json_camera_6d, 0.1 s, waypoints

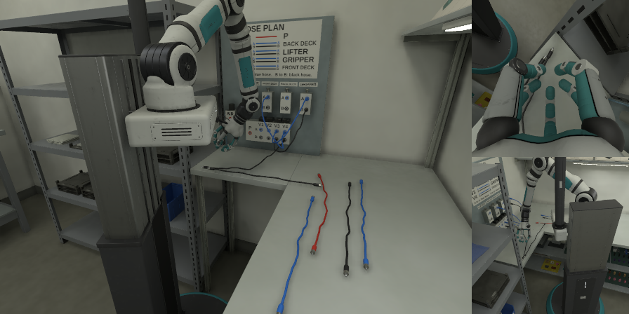R -71 -55 1224, -55 72 43, 46 -17 87, 33, tips 0 -25 146, 24 -8 145, 14 19 145, -14 19 145, -24 -8 145. Base. Camera 530, -2 -93 -37
{"arm": {"position": [-0.071, -0.055, 1.224], "rotation": [-0.696, -0.677, 0.241, 0.463, -0.166, 0.870], "gripper": 0.033, "thumb": [0.000, -0.025, 0.146], "index": [0.024, -0.008, 0.145], "middle": [0.014, 0.019, 0.145], "ring": [-0.014, 0.019, 0.145], "little": [-0.024, -0.008, 0.145]}, "base": [0.000, 0.000, 0.000]}

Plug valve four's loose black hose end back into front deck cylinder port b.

{"arm": {"position": [-0.071, -0.056, 1.224], "rotation": [-0.695, -0.678, 0.238, 0.463, -0.169, 0.870], "gripper": 0.039, "thumb": [0.000, -0.027, 0.147], "index": [0.026, -0.008, 0.147], "middle": [0.016, 0.022, 0.146], "ring": [-0.016, 0.022, 0.146], "little": [-0.026, -0.008, 0.147]}, "base": [0.000, 0.000, -0.001]}
